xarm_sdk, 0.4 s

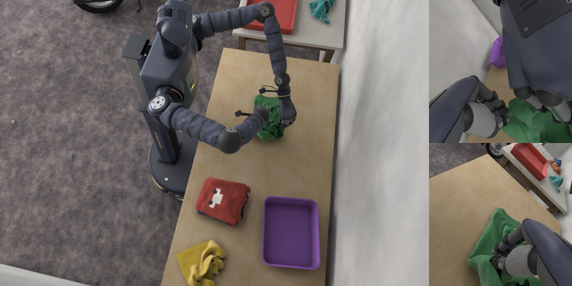R 434 -17 927, 1 -5 -100, -9 99 -5, 0, tips 15 39 125, 22 52 126, 5 53 125, -13 48 122, -27 49 110. L 564 -8 927, 9 -19 -98, -42 89 -21, 0, tips 14 -39 124, 20 -52 126, 5 -49 126, -12 -47 122, -28 -49 110. Base. Camera 469 -887 2382, -13 43 -89, 97 24 -2
right.set_servo_cartesian([433.6, -16.9, 926.6, -177.0, 0.0, -174.9])
right.set_gripper_position(0)
right.move_thumb(15.0, 39.2, 125.4)
right.move_index(22.3, 52.3, 126.3)
right.move_middle(4.9, 53.3, 125.0)
right.move_ring(-13.0, 47.6, 121.7)
right.move_little(-27.2, 49.2, 109.6)
left.set_servo_cartesian([564.2, -7.9, 926.7, -168.1, 0.2, -154.8])
left.set_gripper_position(0)
left.move_thumb(14.4, -38.7, 124.0)
left.move_index(20.4, -51.8, 125.7)
left.move_middle(5.3, -48.8, 126.1)
left.move_ring(-12.5, -47.3, 121.9)
left.move_little(-28.0, -48.9, 109.5)
base.move(0.0, 0.0, 0.0)

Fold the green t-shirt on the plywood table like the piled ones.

right.set_servo_cartesian([428.5, 36.2, 928.2, -176.3, 0.0, -174.9])
right.move_thumb(19.5, 78.1, 104.5)
right.move_index(18.5, 30.4, 116.1)
right.move_middle(5.0, 43.4, 120.2)
right.move_ring(-13.0, 47.4, 121.6)
right.move_little(-27.1, 49.2, 109.6)
left.set_servo_cartesian([559.2, 45.7, 928.3, -166.0, 0.0, -154.8])
left.move_thumb(19.1, -72.5, 106.7)
left.move_index(19.4, -31.9, 115.8)
left.move_middle(4.9, -36.8, 119.6)
left.move_ring(-12.5, -48.0, 121.8)
left.move_little(-27.9, -48.9, 109.5)
